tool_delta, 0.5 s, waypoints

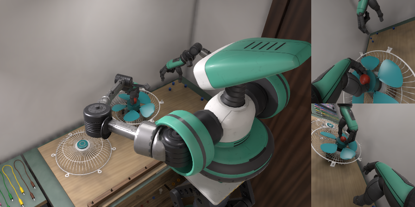R 120 926 1236, -1 100 -1, -98 -1 19, 76, tips 15 1 124, 24 92 125, 6 92 125, -10 40 66, -21 39 60. L -76 959 1096, -1 100 -1, -22 -1 -97, 24, tips 15 -26 125, 25 -64 126, 6 -66 125, -10 -40 59, -21 -40 54. Base. Camera 1159, 2 67 75, 100 -4 0

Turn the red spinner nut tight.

R500500500500500500501t500499500i500500500m500500500r500500500l500500499 L499498500501500594486t501485496i498510497m500507498r500499497l500499497 B500500500
